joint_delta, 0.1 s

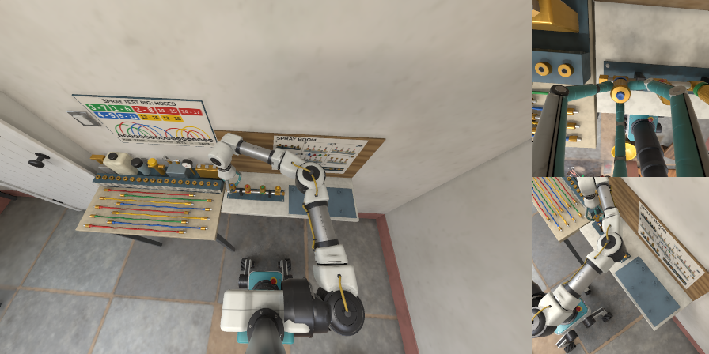R joints 102 -2 -97 65 -81 86 6, 546 186 90, 0 0 -100, -49 -87 0, 26, tips 0 -19 199, 17 10 199, -17 9 199. Torso joints 281. Base. Camera 127 -1 979, 47 1 -88, 1 -100 0

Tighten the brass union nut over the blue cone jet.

R507501490502510494856485t500517494i480489493m519487492 B500500500
